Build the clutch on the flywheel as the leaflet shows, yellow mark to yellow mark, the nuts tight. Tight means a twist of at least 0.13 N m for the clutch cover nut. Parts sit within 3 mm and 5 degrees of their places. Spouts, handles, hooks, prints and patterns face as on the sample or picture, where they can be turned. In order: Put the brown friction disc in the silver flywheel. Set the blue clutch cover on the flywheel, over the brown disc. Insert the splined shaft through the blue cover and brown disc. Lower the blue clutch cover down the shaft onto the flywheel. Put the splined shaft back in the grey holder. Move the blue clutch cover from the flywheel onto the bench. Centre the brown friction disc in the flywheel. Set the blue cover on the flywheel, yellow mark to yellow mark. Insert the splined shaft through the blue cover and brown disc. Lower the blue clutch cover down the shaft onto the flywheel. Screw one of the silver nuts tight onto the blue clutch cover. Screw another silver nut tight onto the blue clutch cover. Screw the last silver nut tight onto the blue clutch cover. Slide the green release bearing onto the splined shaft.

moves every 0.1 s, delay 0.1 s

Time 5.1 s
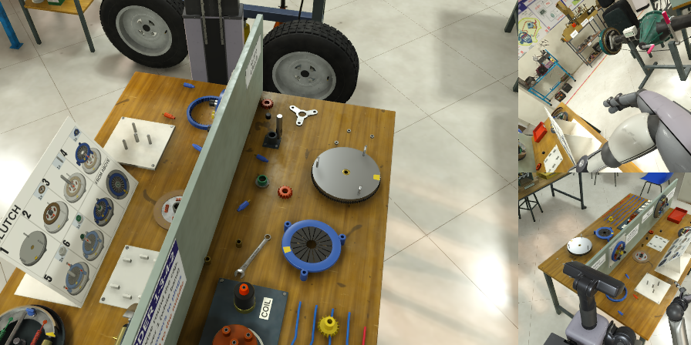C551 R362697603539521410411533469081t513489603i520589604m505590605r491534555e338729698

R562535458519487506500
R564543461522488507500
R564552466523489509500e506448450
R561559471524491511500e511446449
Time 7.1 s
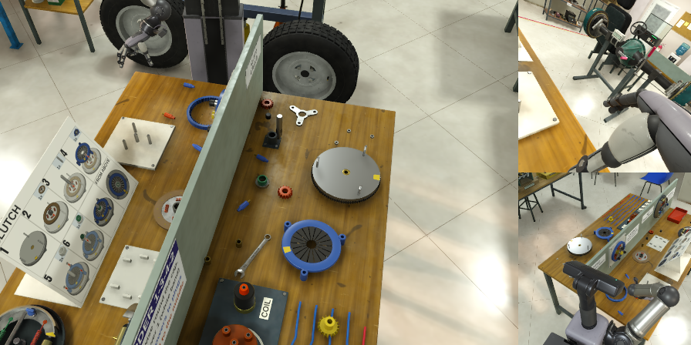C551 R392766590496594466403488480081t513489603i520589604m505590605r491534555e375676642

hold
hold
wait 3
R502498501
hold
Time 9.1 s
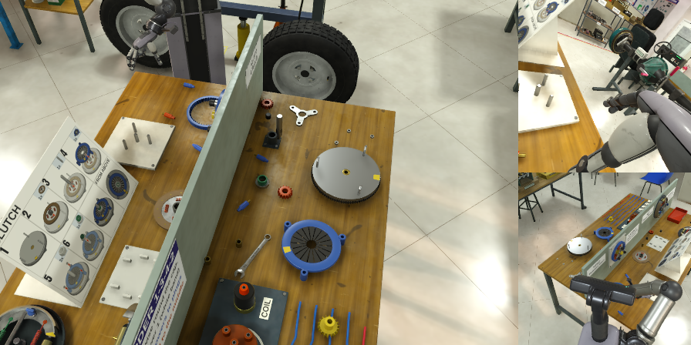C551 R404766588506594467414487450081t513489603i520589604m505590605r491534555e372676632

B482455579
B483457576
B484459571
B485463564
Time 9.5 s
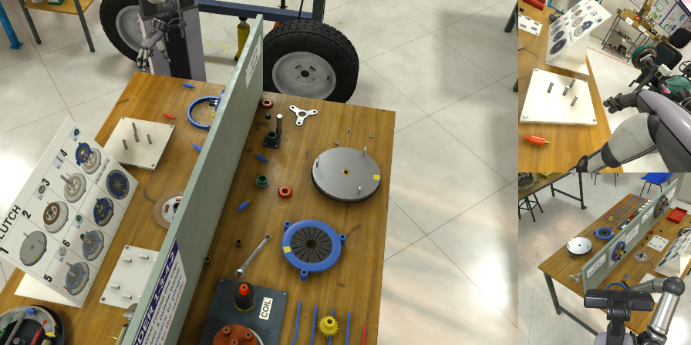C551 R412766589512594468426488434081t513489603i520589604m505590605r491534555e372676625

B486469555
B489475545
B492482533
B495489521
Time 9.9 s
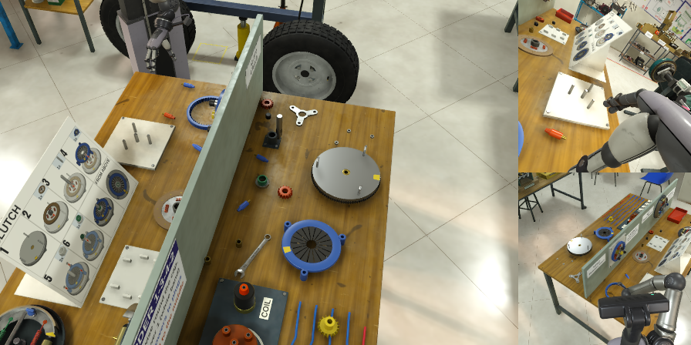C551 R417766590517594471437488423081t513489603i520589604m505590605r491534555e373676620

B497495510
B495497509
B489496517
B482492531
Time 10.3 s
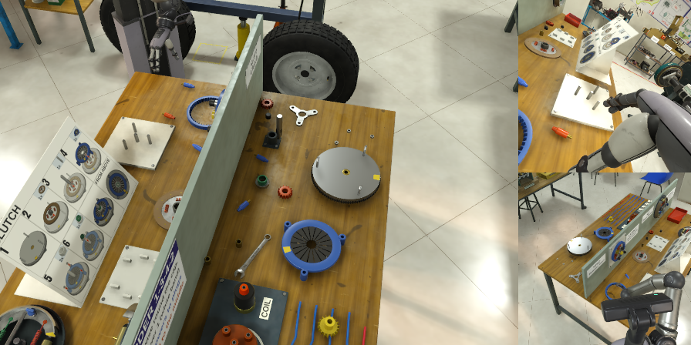C551 R419767591518594471440488421081t513489603i520589604m505590605r491534555e373676621

B475487544
B469484555
B463481564
B460479571
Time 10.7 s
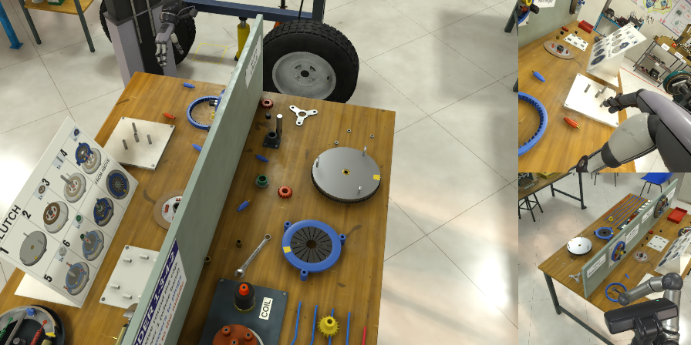C551 R424766602522594474451488414081t513489603i520589604m505590605r491534555e374676625

B458477576
B456476579
B456476580
B457477578
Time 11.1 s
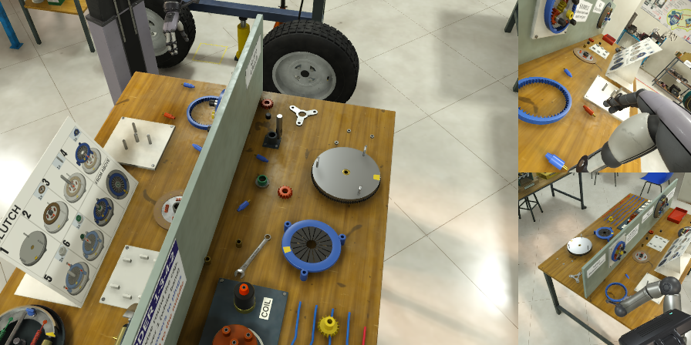C551 R429766623527594480474488404081t513489603i520589604m505590605r491534555e375676632

B459478574
B462480568
B466482561
B471486551
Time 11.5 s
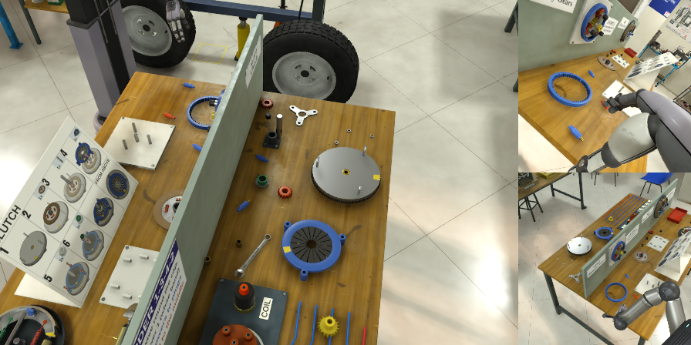C551 R429766638531594485491488401081t513489603i520589604m505590605r491534555e375676639

B478489539
B485493527
B492496514
B497497505
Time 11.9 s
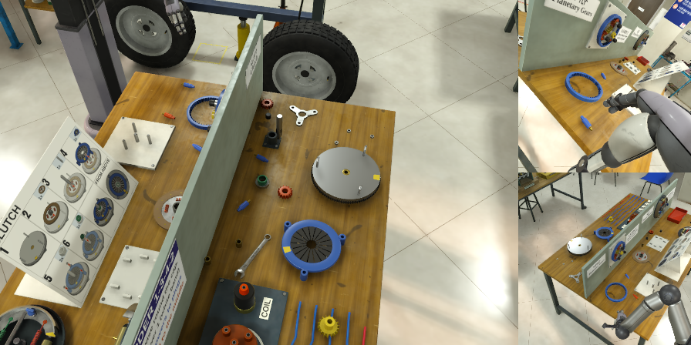C551 R428766647532594489502488401081t513489603i520589604m505590605r491534555e375676641

B499493503
B497486507
B495478511
B493470515
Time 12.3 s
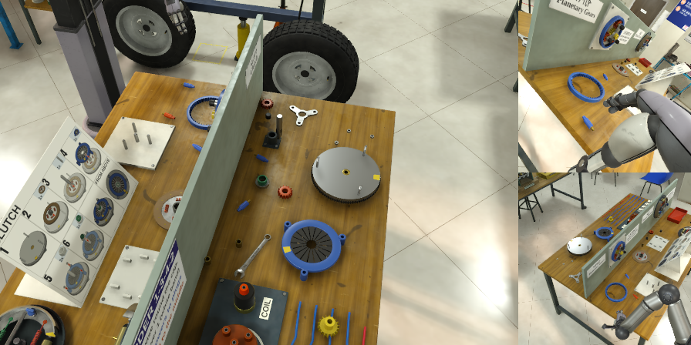C551 R428766645532594489504487401081t513489603i520589604m505590605r491534555e374676637

B491464518
B489457521
B489452524
B488446527
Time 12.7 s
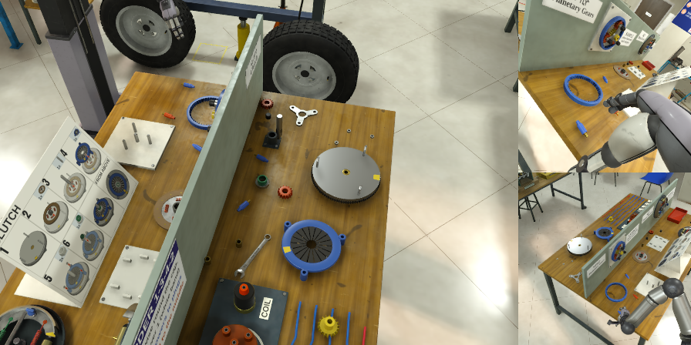C551 R425766637533594491509487401081t513489603i520589604m505590605r491534555e371676624

B487441530
B486437532
B486434533
B485431535
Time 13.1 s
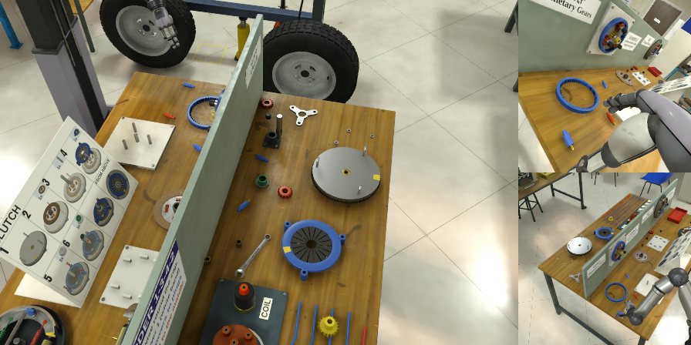C551 R421766622533594494517488402081t513489603i520589604m505590605r491534555e369676605

B484428536
B484427537
B484426537
B484426537
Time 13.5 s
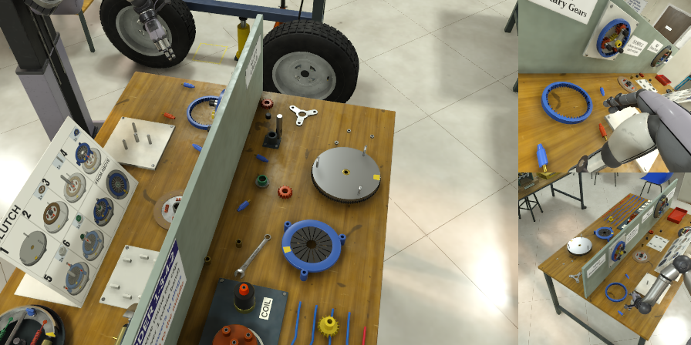C551 R418766605534594498528488405081t513489603i520589604m505590605r491534555e368676582

B484427536
B485430535
B486432534
B486435533
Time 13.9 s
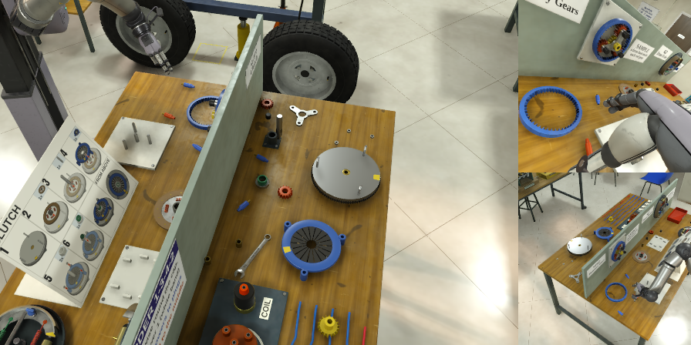C551 R418766587534594501537488408081t513489603i520589604m505590605r491534555e370676559

B486439531
B487444528
B489449525
B490455523
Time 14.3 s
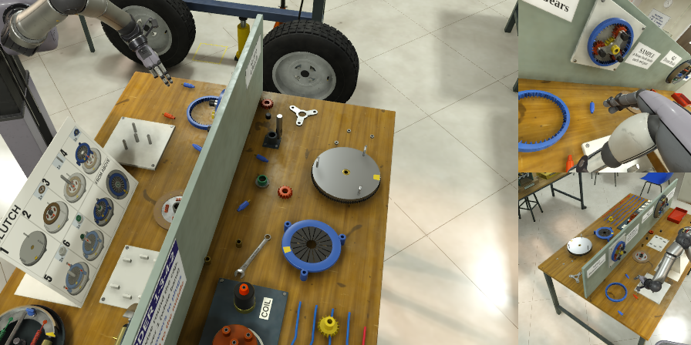C551 R419766570534594504546488412081t513489603i520589604m505590605r491534555e373676541

B491461520
B492468516
B494475513
B496482509
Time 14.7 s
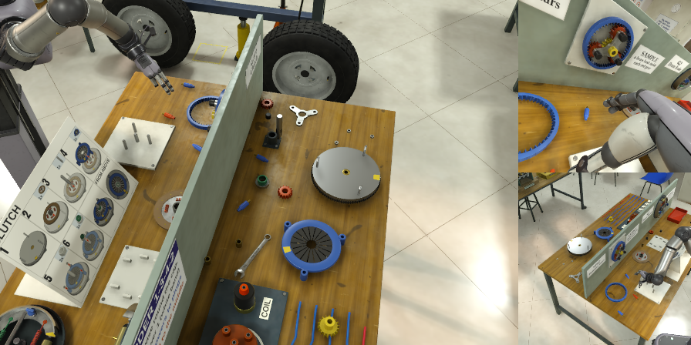C551 R420766562533594506550488415081t513489603i520589604m505590605r491534555e376676530

B497489506
hold
hold
hold
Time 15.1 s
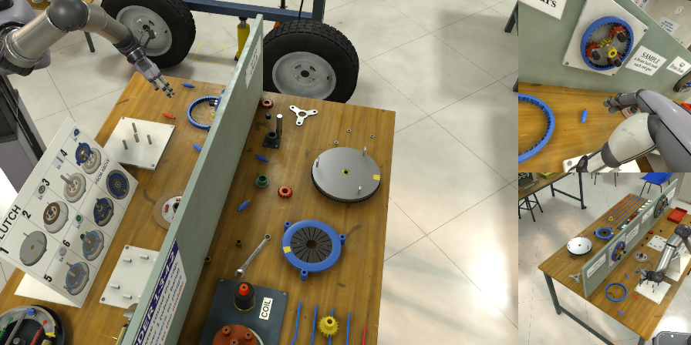C551 R420766561533594506551488415081t513489603i520589604m505590605r491534555e376676528

hold
hold
hold
hold
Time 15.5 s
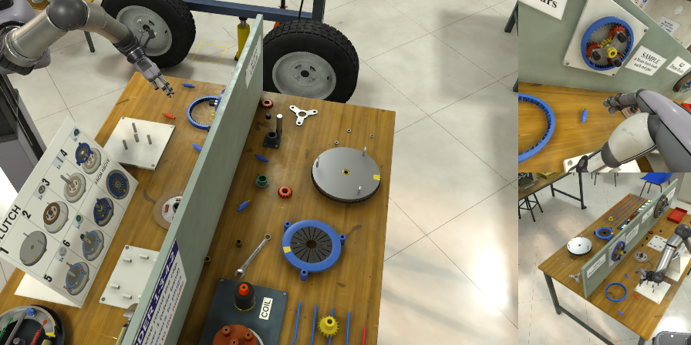C551 R420766561533594506551488415081t513489603i520589604m505590605r491534555e376676528

hold
R511500483499499502500t500505501i500492501m500494500
R522501464498498504500t500512501i500485501m500488500
R529502447497497505500m500488500
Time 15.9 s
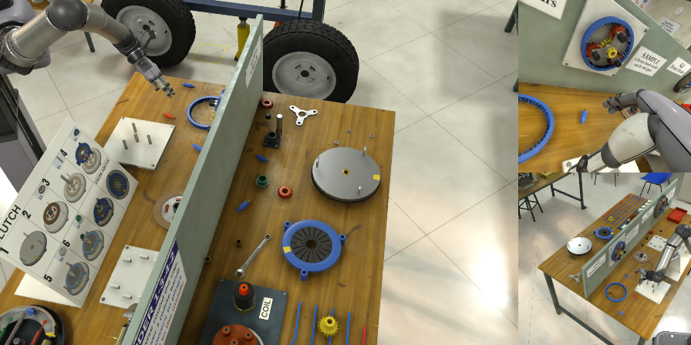C551 R423766557532595506552488416075t513494604i520581606m505584605r491534555e376676525

R530503439497496505500t500512500i500489500m500488500
R527504437497496505500t500511500i500496500m500489500
R524504436497496506500t500506500i500495500m500495500
R520505435496496506500t500501500i500501500
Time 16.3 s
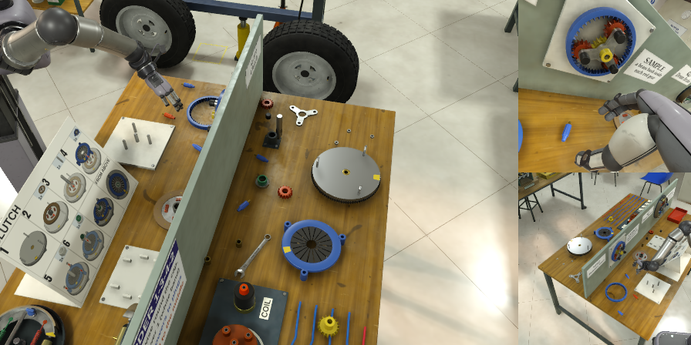C551 R432768537526597504556489418051t513508604i520571605m505571605r491534555e371678512

R517506434496496506500t500509500i500495500m500497500
R514508433496496505500t500502500i500498500m500498500
R511509432497496505500t500510499i500495499m500495499r500500499e483512469
R507510432497496506500t500498500i500501500m500499500r500500501e483512471
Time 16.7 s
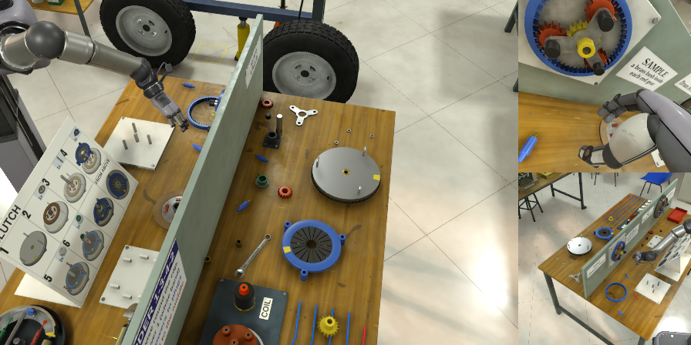C551 R437770516519598502561490421043t513512604i520567605m505568605r491534555e366681502

R503511432497496506500i500501500
R500513433497496506500r500500501
R497515434497496506500m500501500
R495518435497496506500
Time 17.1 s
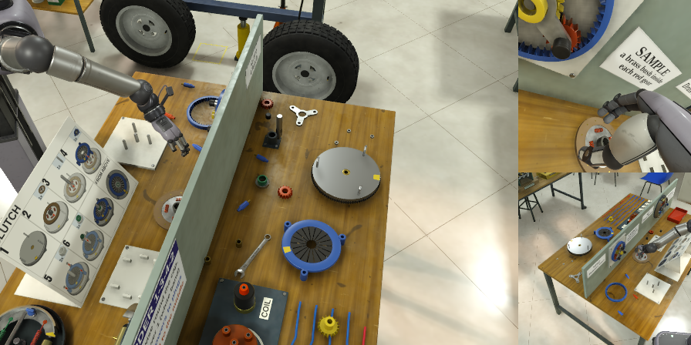C551 R438775494512599500565492425045t513510605i520568605m505568605r491534556e361684494

R492521436497496506500
R489525438497497506500e502512494
R488527442497497505500e505513496
R490521459498498504500e505511497
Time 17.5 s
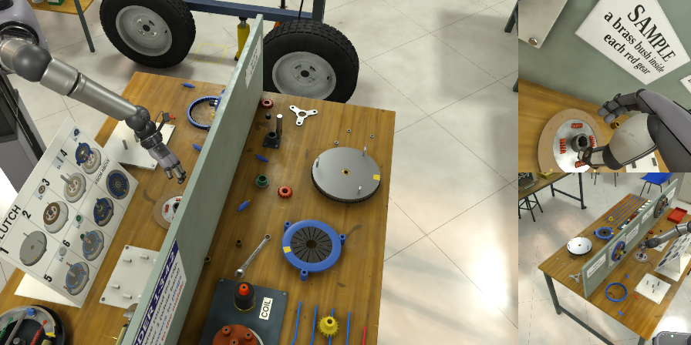C551 R434784471505600497569495428046t513510605i520568605m505569605r491534556e361688492

Re503508498
hold
R499500498
hold
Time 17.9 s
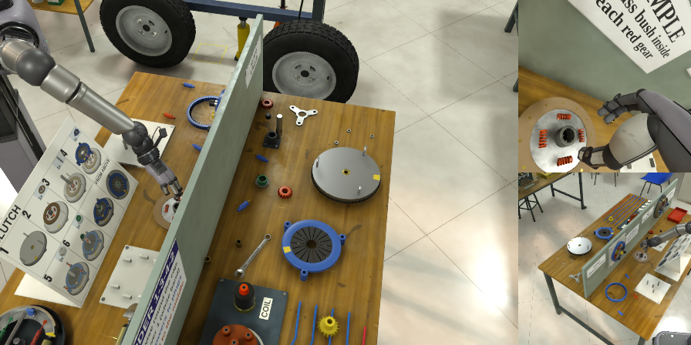C551 R433786468503600497569495428046t513510605i520568605m505569605r491534556e362690491

hold
hold
R502511501
R504522500500501500500
R505532499500502500500
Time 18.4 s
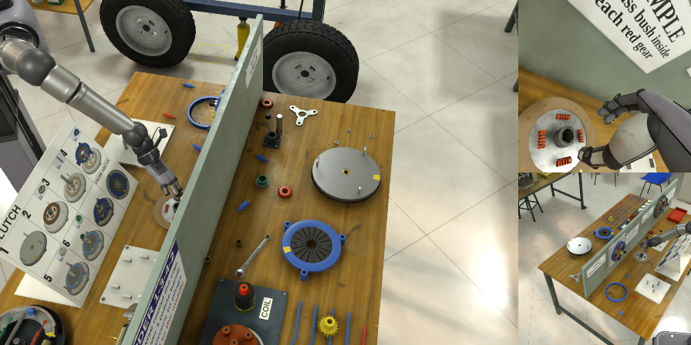C551 R434787468504600497569495428046t513510605i520568605m505569605r491534556e363692491

R506534497
R503532498500502500500
R502529499
R500526500
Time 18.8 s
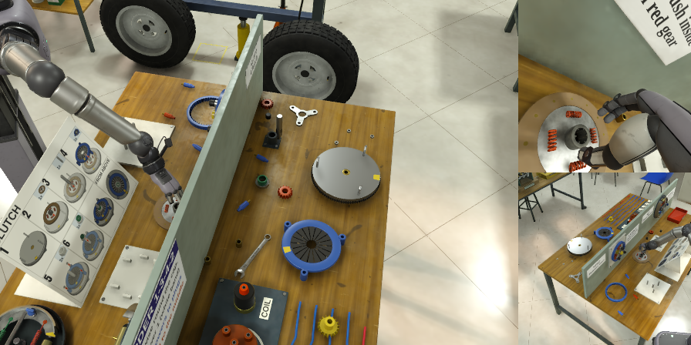C551 R436798467503600497568495427046t513510605i520568605m505569605r491534556e366701490

R500524500
R499517501
hold
hold
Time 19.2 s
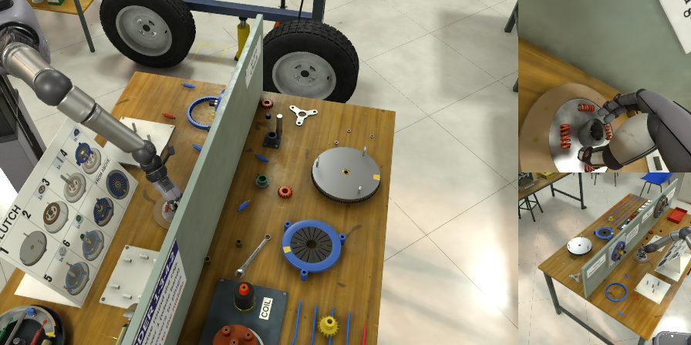C551 R436805467503600497568495427046t513510605i520568605m505569605r491534556e368706490

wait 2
R499500500
R500500500500501499500t500504500i500496500m500496500
Rt500505500i500495500m500495500
R499500500t500505500i500495500m500495500
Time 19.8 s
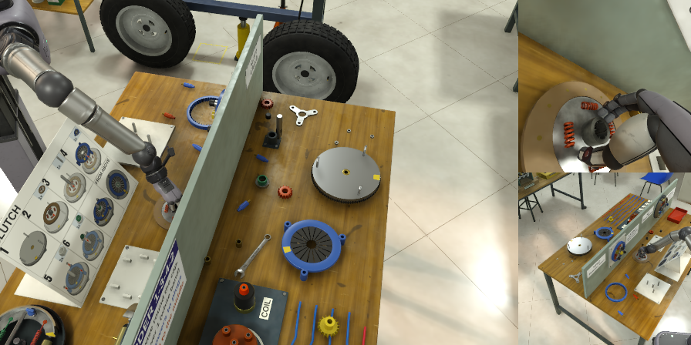C551 R436806467504600497567495426040t513513605i520565605m505566605r491534556e368707489

Rt500505500i500495500m500495500
Rt500504500i500495500m500495500
Rt500504500i500495500m500495500
Rt500504500i500495500m500495500
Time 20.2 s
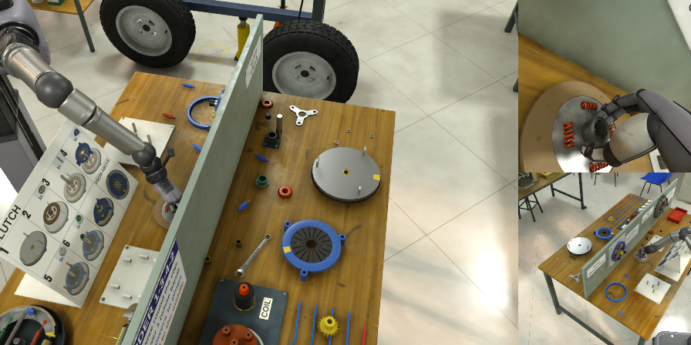C551 R436806467504600497567495426030t513518605i520560605m505560605r491534556e368707489

Rt500505500i500499500m500495500
Rt500504499i500498499m500499499
Rt501512497i499494498m500496498r500500498
Rt501519495i499490498m500492497
Rt501514496i499492498m500493497r500500497
Rt501514496i499491498
Rm500493498r500500498
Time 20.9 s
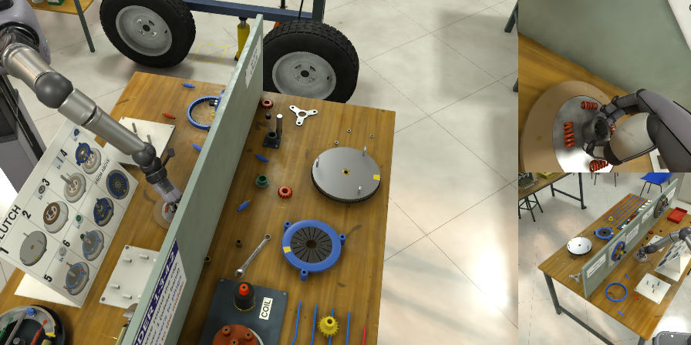C551 R436806467504600497567495426025t513520604i520558605m505558605r491534552e368707489

Rr500500498
hold
R500498501r500500498
R500495501
R500490501r500500498
R500480501e493488497
R499470504t502517496m500492497r500501498
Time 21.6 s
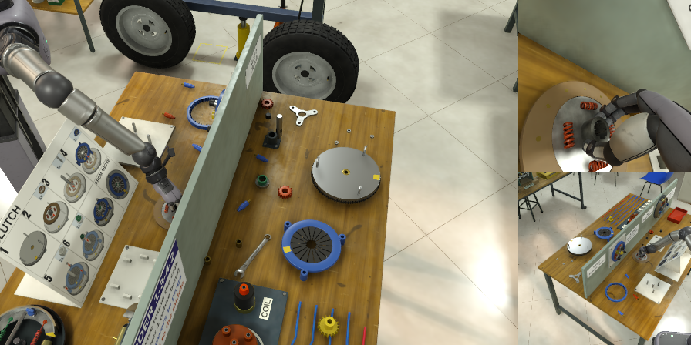C551 R436805466504600497567495426026t513520604i520558605m505558605r491534550e367706489

R495463521t502519495i499490498m500491497
R490459541499499500500t502521494i498489497m499490496
R488461557r500501499
R488464564e496470511
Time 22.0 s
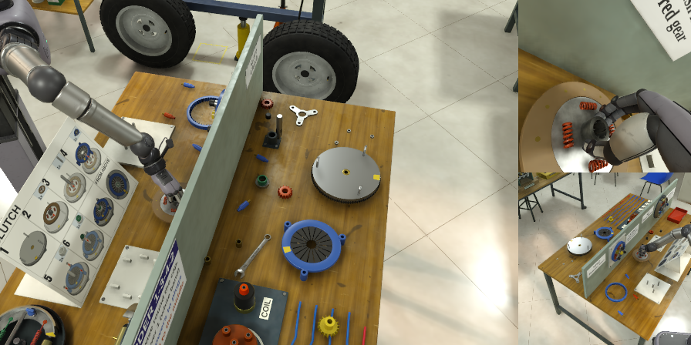C551 R435796473504600497567495426025t513520604i520558605m505557605r491535548e364696490

R489469567500499500500r500501499e500475513
R490472568500498500500
R490474569
R490475570500498500500
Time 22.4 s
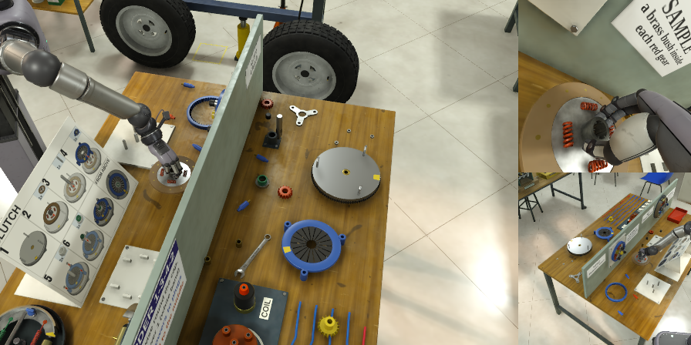C551 R431786497504600496568494427025t513520604i520558605m504557605r491536547e365689495

R489477571
R488479571e513487525
R487481571500499500500
R487482570500498500500
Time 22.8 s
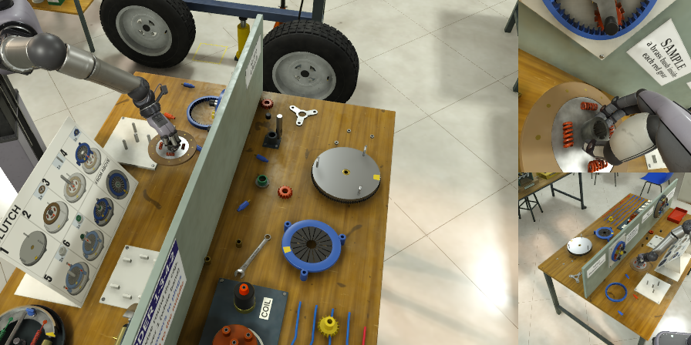C551 R428780519504600496569494428025t513520604i520558605m504557605r491536547e369684503

R486483570
R485484571
R484484571501498500500
R483485571
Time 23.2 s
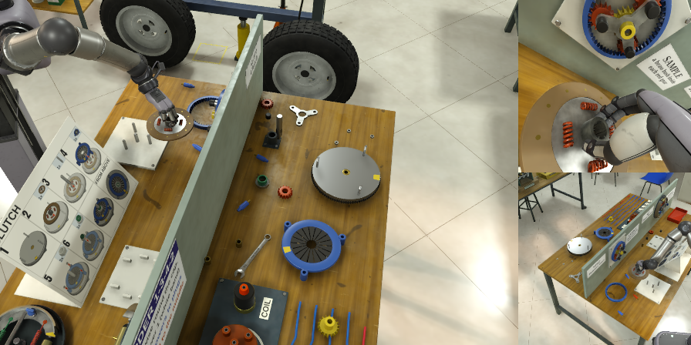C551 R424776541504600496570494429025t513520604i520558605m504557605r491536547e375680516

R482485570
R482485570500499500500
R484485571500499500500
R486484571500498500500
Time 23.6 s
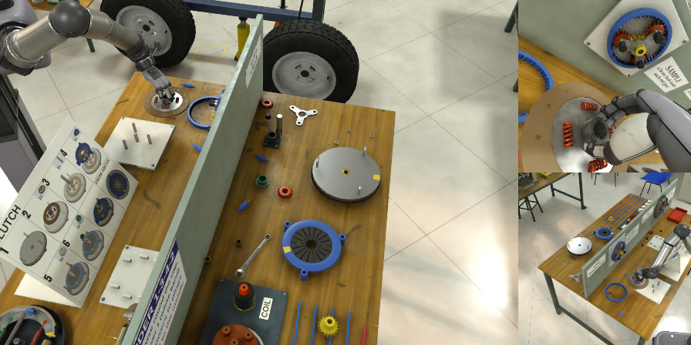C551 R419772563504600496571494430025t513520604i520558605m504557605r491536547e379678531

R489483571
R493482567
R495486549t500521493m501491496
R497490528
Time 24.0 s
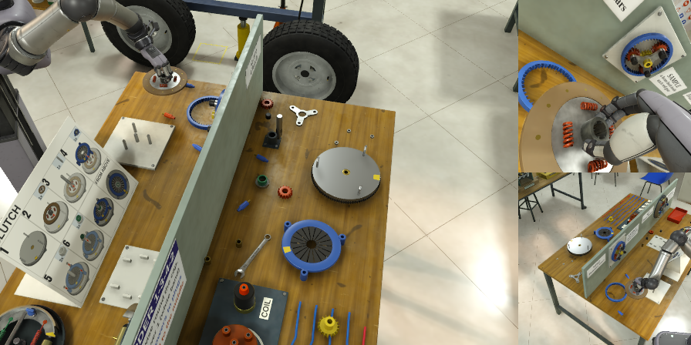C551 R417768584504600496572494431025t513520604i520558605m505557605r491536547e380678546

R498494511500499500500
hold
hold
hold
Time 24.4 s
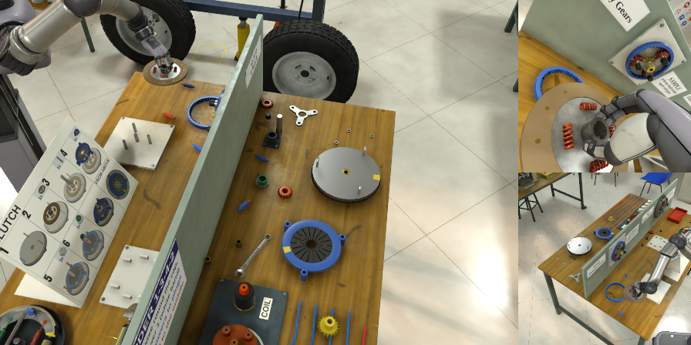C551 R417768587504600496573495432025t512520604i520558605m505557605r491536547e380679548

B501503499
R498496500 B504510495
B508521489
R498496503500500500500t503520494 B512532483
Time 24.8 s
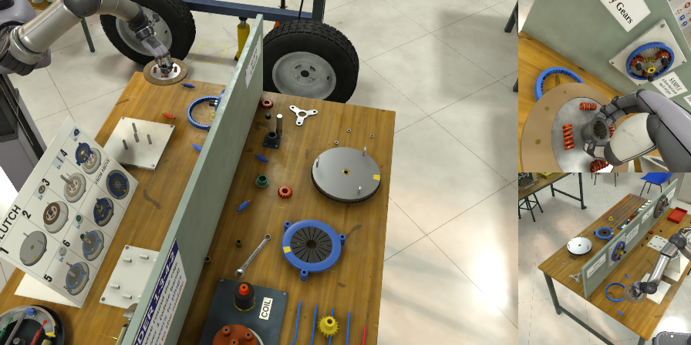C551 R417768587504600497572495431025t512520604i520558605m505558605r491536547e380679551

B516543478
B520551473
B523557470
B525560468
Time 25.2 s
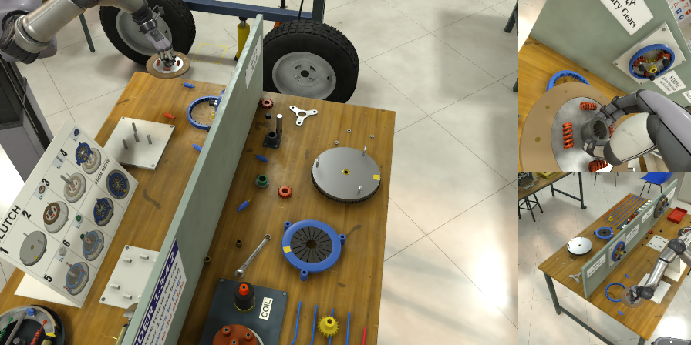C551 R419768600504600496568495426025t513520604i520558605m505557605r491536547e380679566

B526563467
B526563467
B524561468
B523556470
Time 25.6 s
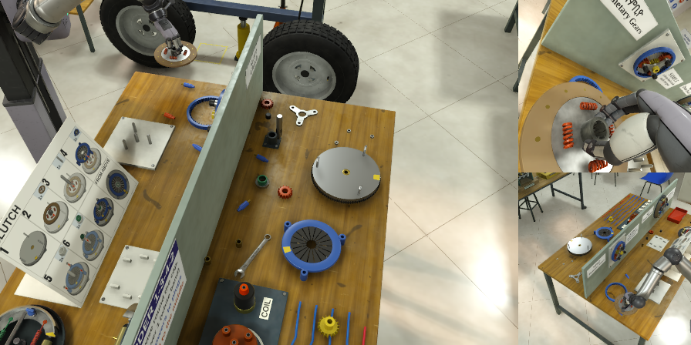C551 R425768616503600496560495420025t513520604i520558605m505557605r491536547e382679586

B520550473
B517543477
B513533482
B509522488
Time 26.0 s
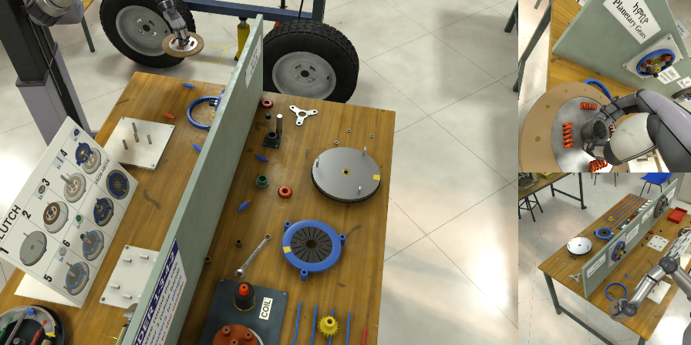C551 R430768629503600496554495416025t513520604i520558605m505557605r491536547e384679600

B504511494
B501507497
B501512494
R498496500 B502524488
